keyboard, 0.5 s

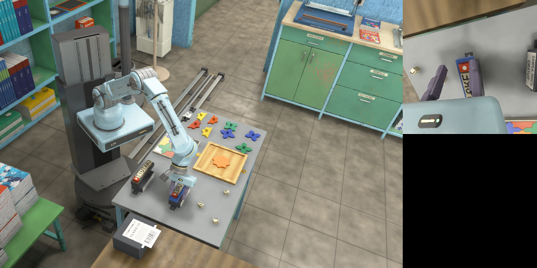R 1 1051 852, -16 89 -43, -92 2 38, 45. Base. Camera 1140, 7 65 75, 99 -11 0

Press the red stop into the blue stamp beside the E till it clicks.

> a20 r68 w28 l1
